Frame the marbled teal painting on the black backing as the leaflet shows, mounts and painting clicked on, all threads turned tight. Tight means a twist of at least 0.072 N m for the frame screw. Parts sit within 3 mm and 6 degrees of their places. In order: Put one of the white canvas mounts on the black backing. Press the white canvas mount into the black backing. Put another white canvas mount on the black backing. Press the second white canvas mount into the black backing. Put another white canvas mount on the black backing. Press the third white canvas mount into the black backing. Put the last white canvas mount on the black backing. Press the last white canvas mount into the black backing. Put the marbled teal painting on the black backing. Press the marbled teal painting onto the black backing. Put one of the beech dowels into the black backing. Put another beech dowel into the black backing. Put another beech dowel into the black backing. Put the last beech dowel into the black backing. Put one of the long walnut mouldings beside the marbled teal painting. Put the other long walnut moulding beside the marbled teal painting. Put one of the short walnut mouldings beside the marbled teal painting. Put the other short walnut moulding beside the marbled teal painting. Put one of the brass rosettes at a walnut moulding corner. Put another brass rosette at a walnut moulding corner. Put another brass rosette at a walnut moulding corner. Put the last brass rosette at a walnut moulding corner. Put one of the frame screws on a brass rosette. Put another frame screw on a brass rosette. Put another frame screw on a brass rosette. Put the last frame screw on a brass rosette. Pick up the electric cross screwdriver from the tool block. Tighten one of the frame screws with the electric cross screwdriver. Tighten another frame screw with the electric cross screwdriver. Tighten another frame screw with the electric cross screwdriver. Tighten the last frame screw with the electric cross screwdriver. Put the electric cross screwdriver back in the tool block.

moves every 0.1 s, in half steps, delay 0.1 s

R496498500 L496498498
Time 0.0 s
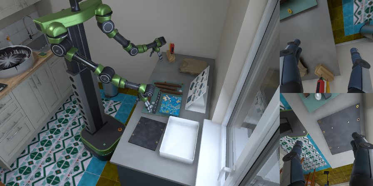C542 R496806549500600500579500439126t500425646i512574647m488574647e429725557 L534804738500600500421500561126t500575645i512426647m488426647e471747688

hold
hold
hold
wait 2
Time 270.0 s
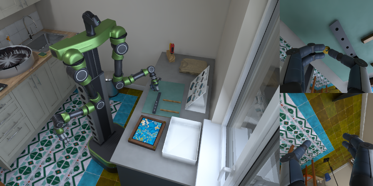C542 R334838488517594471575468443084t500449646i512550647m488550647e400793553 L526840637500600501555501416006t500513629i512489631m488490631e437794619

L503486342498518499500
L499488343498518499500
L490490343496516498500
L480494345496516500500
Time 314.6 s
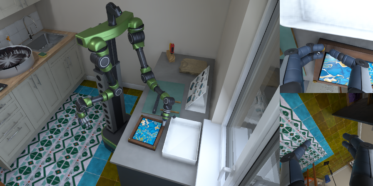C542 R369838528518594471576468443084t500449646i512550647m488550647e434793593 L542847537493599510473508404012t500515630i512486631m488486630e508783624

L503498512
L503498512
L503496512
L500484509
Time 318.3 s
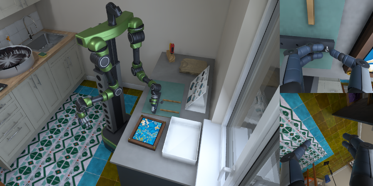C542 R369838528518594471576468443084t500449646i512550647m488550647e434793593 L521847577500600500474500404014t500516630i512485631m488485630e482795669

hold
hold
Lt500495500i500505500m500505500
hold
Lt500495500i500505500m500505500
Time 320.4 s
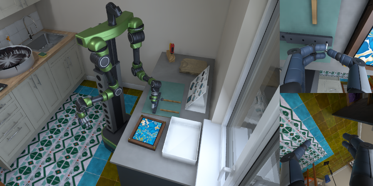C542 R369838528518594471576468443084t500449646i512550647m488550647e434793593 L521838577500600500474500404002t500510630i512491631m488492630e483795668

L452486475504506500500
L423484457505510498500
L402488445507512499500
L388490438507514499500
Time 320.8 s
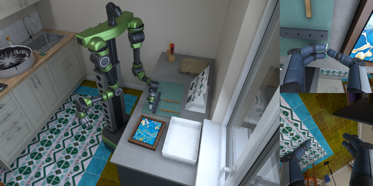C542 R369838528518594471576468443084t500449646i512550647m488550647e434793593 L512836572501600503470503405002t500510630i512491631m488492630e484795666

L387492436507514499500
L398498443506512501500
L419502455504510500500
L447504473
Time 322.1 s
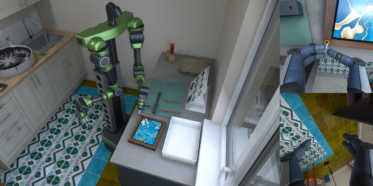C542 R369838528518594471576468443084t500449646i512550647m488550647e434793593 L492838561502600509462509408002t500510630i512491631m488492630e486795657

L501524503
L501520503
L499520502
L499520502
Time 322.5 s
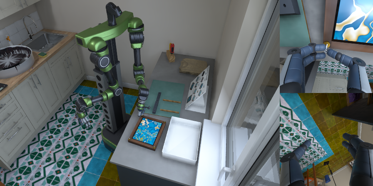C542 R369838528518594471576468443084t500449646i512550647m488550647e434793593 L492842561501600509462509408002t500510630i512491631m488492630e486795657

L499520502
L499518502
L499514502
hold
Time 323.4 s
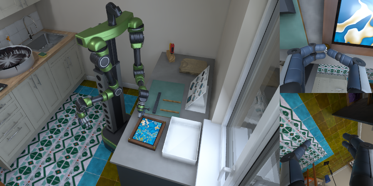C542 R369838528518594471576468443084t500449646i512550647m488550647e434793593 L492846561501600509462509408002t500510630i512491631m488492630e486795658

Lt500502500i500498500m500498500
Lt500503500i500497500m500497500
Lt500505500i500495500m500495500
hold
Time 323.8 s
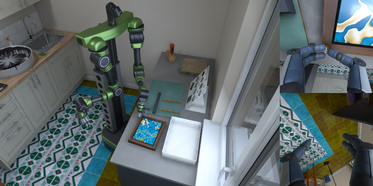C542 R369838528518594471576468443084t500449646i512550647m488550647e434793593 L492846561501600509462509408006t500512630i512489631m488490630e486795658

Li500498500m500497500
hold
L501490503i500500499
L501476503
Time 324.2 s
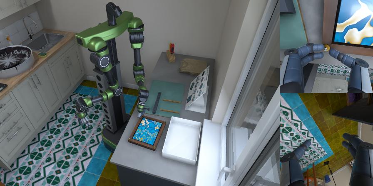C542 R369838528518594471576468443084t500449646i512550647m488550647e434793593 L492846561501600509462509408012t500515630i512486631m488486631e486795658

L501460503
L499448502501500498500
L500452500
L499466502
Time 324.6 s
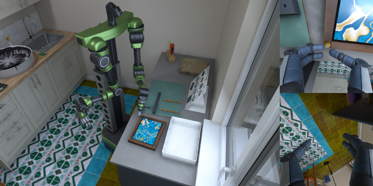C542 R369838528518594471576468443084t500449646i512550647m488550647e434793593 L492840561502600509462509408012t500515630i512486630m488486631e486795657

hold
hold
hold
hold
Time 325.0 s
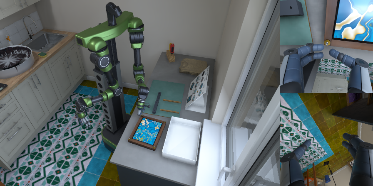C542 R369838528518594471576468443084t500449646i512550647m488550647e434793593 L492837561502600509462509408012t500515630i512486630m488486631e486795656

hold
Lt500507506i500493506m500493506
Lt500526516i500475516m500475516
Lt500547517i500459517m500459517
Lt500549510i500453510m500452510
Li500466502
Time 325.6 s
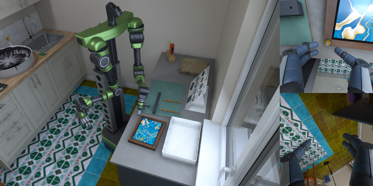C542 R369838528518594471576468443084t500449646i512550647m488550647e434793593 L492837561502600509462509408056t500538645i512464645m488465645e486795656

Lt500519497i500480498m500479498
Li500489498m500489498
hold
L502496505500498500500t500497499i500503499m500503499
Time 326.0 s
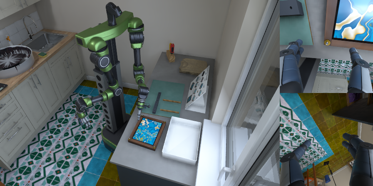C542 R369838528518594471576468443084t500449646i512550647m488550647e434793593 L492837561502600509462509408126t500574646i512428647m488428647e486795656

L518484524500490500500t500488500i500512500m500512500
L535468547500478500500i500512500
L556454577500468500500t500489500i500511500m500511500
L573446598500464500500t500489500i500511500m500511500
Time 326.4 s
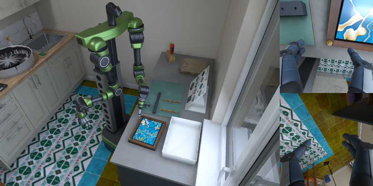C542 R369838528518594471576468443084t500449646i512550647m488550647e434793593 L495835565501600509468509406108t500564646i512438647m488438647e485795661

L582444612502464501500t500489500i500511500m500511500
L586446618504464502500t500489500i500511500m500511500
L587448620504466502500t500490500i500511500m500511500
L587452620504466502500t500489500i500511500m500511500
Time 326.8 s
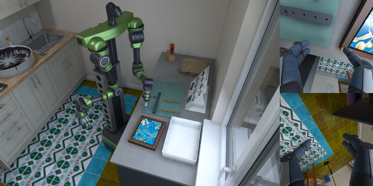C542 R369838528518594471576468443084t500449646i512550647m488550647e434793593 L508826582498600510486509401083t500551646i512451647m488451647e482795672

L586454622504468500500t500489500i500510500m500511500
L584458626504468500500t500500499i500501500m500501500
L584460628504468502500t500500499i500501500m500501500
L581460629504468502500t500499500i500501500m500501500
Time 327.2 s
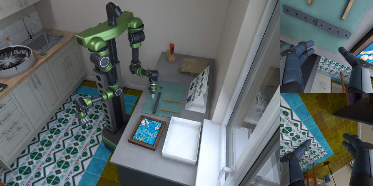C542 R369838528518594471576468443084t500449646i512550647m488550647e434793593 L521819600496599510504510401066t500543646i512460647m488460647e475794677

L580462631502468501500
L577464633502468501500t500497500
L573468636500468500500t500497500i500503500m500503500
L570470639498468499500t500499500i500501500m500501500
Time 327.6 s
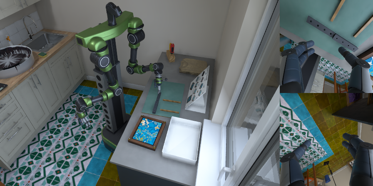C542 R369838528518594471576468443084t500449646i512550647m488550647e434793593 L534813620492599509521510403063t500541646i512461647m488461647e469794674

L563474643497468496500t500499500i500501500m500501500
L560476645498466495500t500499500i500501500m500501500
L555480647499464493500
L549482649499464493500
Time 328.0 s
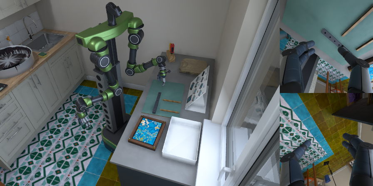C542 R369838528518594471576468443084t500449646i512550647m488550647e434793593 L543810639492600506536508407060t500539646i512462647m488462647e467794669

L544484651500464491500t500499500
L539486653501464489500
L535488656501464489500
L532490657502464490500
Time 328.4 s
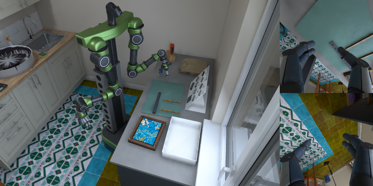C542 R369838528518594471576468443084t500449646i512550647m488550647e434793593 L551807665496600502556504417059t500538646i512462647m488463647e472795662

L530490658504464491500
L528490657504464491500
L528488657504464491500
L529486655506464492500
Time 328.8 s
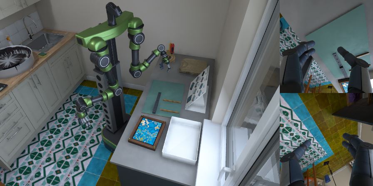C542 R369838528518594471576468443084t500449646i512550647m488550647e434793593 L556805688501600502571501430059t500538646i512462647m488463647e482795663

L531486656505466494500
L533484655504468495500
L535482656504468497500
L536480654503468499500
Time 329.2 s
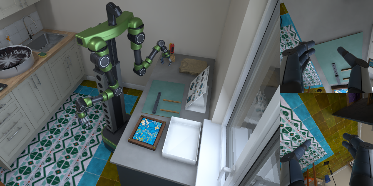C542 R369838528518594471576468443084t500449646i512550647m488550647e434793593 L561803712503600504583500444059t500538646i512462647m488463647e493795673

L539478653501470498500
L539476651501470498500
L540476649500470500500
L542476650500470500500
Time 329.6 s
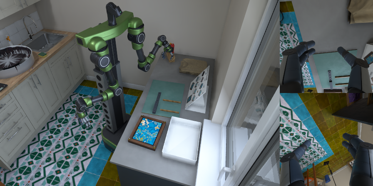C542 R369838529518594471576468443084t500449646i512550647m488550647e434793593 L567801733503600504590499456059t500538646i512462647m488463647e501792684

L543474648500470500500
L543474648498472499500
L545474649497472501500
L546476647497470501500
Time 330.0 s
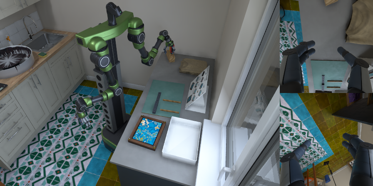C542 R369837529518594471576468443084t500449646i512550647m488550647e434793593 L574797759502600503596499473059t500538646i512462647m488463647e513782704

L546478647497470501500
L544480647497468501500
L544484647497466501500
L541488643497466501500
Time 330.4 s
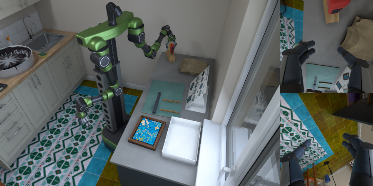C542 R369837529518594471576468443084t500449646i512550647m488550647e434793593 L582794782500600500599500489059t500538646i512462647m488463647e521769719

L535496627500466500500
L526502605501470498500
L516504569503478499500
hold
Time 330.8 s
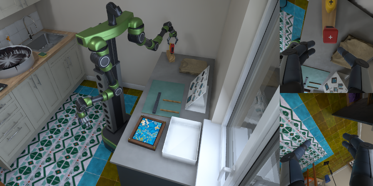C542 R369837529518594470576468443084t500449646i512550647m488550647e434793593 L587794801499600499600501507059t500538646i512463647m488463647e525756730

hold
hold
hold
hold
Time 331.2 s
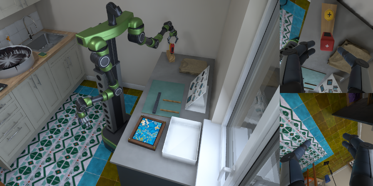C542 R369838529518594471576468443084t500449646i512550647m488550647e434793593 L588794805499600499599501510059t500538646i512463647m488463647e526755731

hold
hold
L499498497
L498498495
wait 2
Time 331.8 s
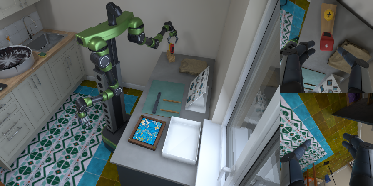C542 R369837529518594471576468443084t500449646i512550647m488550647e434793593 L588794804500600500599500510059t500538646i512463647m488463647e526755731

hold
L498498499
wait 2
L500518500
L500538500
L501556498501498498500
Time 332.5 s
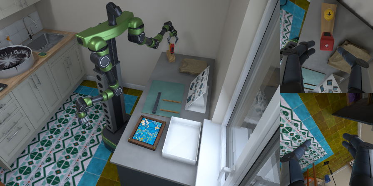C542 R369837529518594471576468443084t500449646i512550647m488550647e434793593 L588795804500600500599500510059t500538646i512463647m488463647e526755731

L500564500
L501566498
L498564499
L498552499
